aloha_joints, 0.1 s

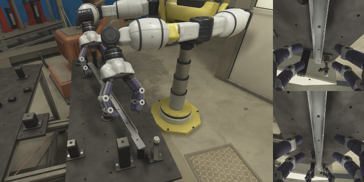R joints 84 47 -76 96 -87 66 71, 836 -232 129, 31 47 -83, -90 43 -9, 89, tips 29 -58 234, 29 57 235, -29 56 234, -29 -56 234. L joints 95 -7 -98 34 -116 94 -164, 1013 147 129, 33 49 -81, -90 42 -11, 90, tips 29 57 235, 29 -58 234, -29 -55 234, -29 55 234. Torso joints 539. Camera 1452 559 684, -63 -49 -60, -61 79 0
[1.665, -0.116, -1.702, 0.594, -2.028, 1.635, -2.860, 0.44, 0.029, 0.057, 0.235, 0.029, -0.058, 0.234, -0.029, -0.055, 0.234, -0.029, 0.055, 0.234, 1.465, 0.829, -1.318, 1.667, -1.521, 1.159, 1.231, 0.44, 0.029, -0.058, 0.234, 0.029, 0.057, 0.235, -0.029, 0.056, 0.234, -0.029, -0.056, 0.234, 0.539]

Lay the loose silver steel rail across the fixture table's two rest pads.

[1.705, -0.093, -1.691, 0.643, -2.009, 1.677, -2.855, 0.45, 0.030, 0.058, 0.235, 0.029, -0.058, 0.235, -0.029, -0.057, 0.234, -0.029, 0.057, 0.234, 1.502, 0.831, -1.300, 1.681, -1.500, 1.203, 1.252, 0.44, 0.029, -0.057, 0.235, 0.029, 0.057, 0.235, -0.029, 0.057, 0.234, -0.029, -0.057, 0.235, 0.539]
